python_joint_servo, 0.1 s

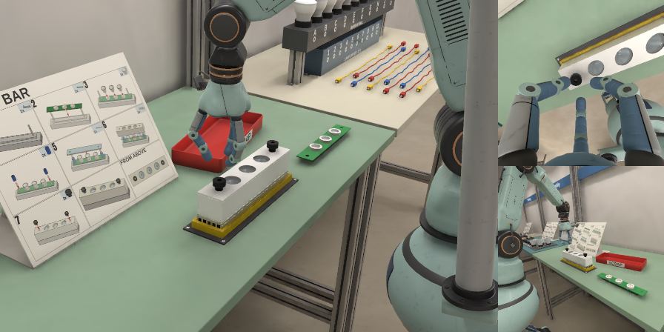R joints -20 9 113 -5 50 167, 384 137 152, 1 -1 -100, -82 -58 0, 35, tips 0 -27 146, 21 12 146, -21 12 146. Torso joints 256. Base. Camera -145 1024 647, 42 -79 -45, -87 -49 5
arm.servo_j([-0.347, 0.151, 1.969, -0.079, 0.872, 2.922])
arm.gripper.move(0.035)
arm.move_thumb(0.000, -0.027, 0.146)
arm.move_index(0.021, 0.012, 0.146)
arm.move_middle(-0.021, 0.012, 0.146)
torso.move(0.256)
base.move(0.000, 0.000, 0.000)

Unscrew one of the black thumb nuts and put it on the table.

arm.servo_j([-0.346, 0.151, 1.970, -0.079, 0.872, 2.919])
arm.gripper.move(0.040)
arm.move_thumb(0.000, -0.028, 0.146)
arm.move_index(0.024, 0.014, 0.147)
arm.move_middle(-0.024, 0.014, 0.147)
